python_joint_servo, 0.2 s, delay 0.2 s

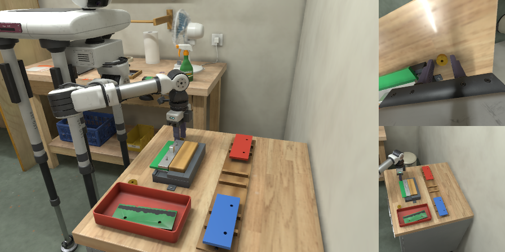R joints 86 98 -79 126 -77 94 -134, 594 -142 24, 0 0 -100, 8 100 0, 40. Torso joints 546. Base. Camera 923 -956 522, -30 84 -46, 94 33 -2
arm.servo_j([1.497, 1.713, -1.380, 2.194, -1.348, 1.638, -2.343])
arm.gripper.move(0.040)
torso.move(0.546)
base.move(0.000, 0.000, 0.000)

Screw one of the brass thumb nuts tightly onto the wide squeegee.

arm.servo_j([1.500, 1.701, -1.394, 2.197, -1.361, 1.627, -2.344])
arm.gripper.move(0.021)
